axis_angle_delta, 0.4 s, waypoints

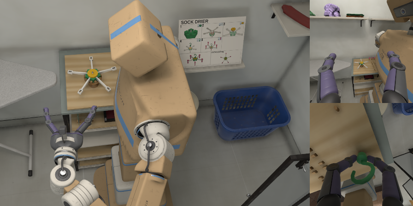R -223 -404 49, 0 0 -100, -87 48 0, 22, tips 0 -18 146, 0 21 146. L 274 127 672, -12 -99 -7, -99 12 6, 126, tips 0 75 146, 0 -74 147. Base. Camera 203 727 1567, -18 -54 -82, -98 19 9

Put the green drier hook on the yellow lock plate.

right position: 4.8 -0.3 1.4; rotation: 0.01 0.00 1.00 13.9; gripper: 0.7; thumb: 0.0 1.0 -0.3; index: 0.0 -1.4 -0.5
left position: 0.0 0.0 0.0
